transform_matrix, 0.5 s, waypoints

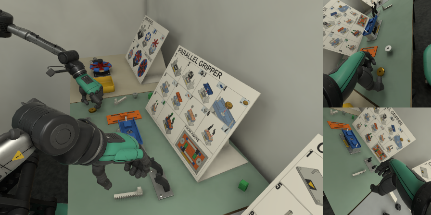R 421 -270 980, -1 0 -100, 86 50 0, 40, tips 15 19 124, 21 74 126, 4 74 125, -12 75 122, -28 77 109. L 376 237 840, 1 -1 -100, -62 78 -2, 25, tips 16 -18 107, 17 -73 107, 6 -43 74, -10 -40 66, -21 -39 59. Base. Camera 406 -577 1342, 27 79 -55, 95 -31 2
right matrix: -0.505 0.863 -0.005 0.421 0.863 0.505 0.002 -0.270 0.005 -0.003 -1.000 0.980; gripper: 0.040; thumb: 0.015 0.019 0.124; index: 0.021 0.074 0.126; middle: 0.004 0.074 0.125; ring: -0.012 0.075 0.122; little: -0.028 0.077 0.109
left matrix: -0.784 -0.621 0.014 0.376 -0.621 0.784 -0.014 0.237 -0.002 -0.019 -1.000 0.840; gripper: 0.025; thumb: 0.016 -0.018 0.107; index: 0.017 -0.073 0.107; middle: 0.006 -0.043 0.074; ring: -0.010 -0.040 0.066; little: -0.021 -0.039 0.059
base: 0.000 0.000 0.000

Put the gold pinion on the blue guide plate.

right matrix: -0.505 0.863 -0.005 0.421 0.863 0.505 0.002 -0.271 0.004 -0.004 -1.000 0.980; gripper: 0.041
left matrix: -0.786 -0.618 0.009 0.375 -0.618 0.786 -0.009 0.236 -0.001 -0.013 -1.000 0.833; gripper: 0.026; thumb: 0.017 -0.018 0.107; index: 0.017 -0.076 0.107; middle: 0.007 -0.043 0.075; ring: -0.010 -0.041 0.067; little: -0.020 -0.039 0.060
